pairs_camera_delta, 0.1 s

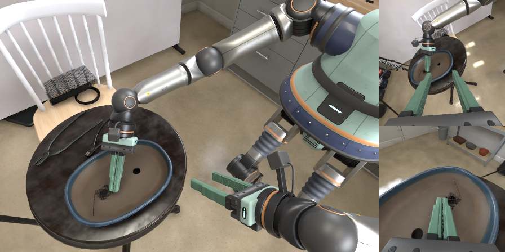R -200 161 647, -15 98 9, -99 -15 0, 1. L 36 111 492, -62 -13 77, 78 -12 61, 48. Camera 655, 8 -61 -79

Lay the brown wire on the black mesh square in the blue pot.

R: position x=+0 y=+2 z=+2 rotation rx=+0.0 ry=+0.0 rz=+0.0 grip=+12 | L: position x=+0 y=+0 z=+0
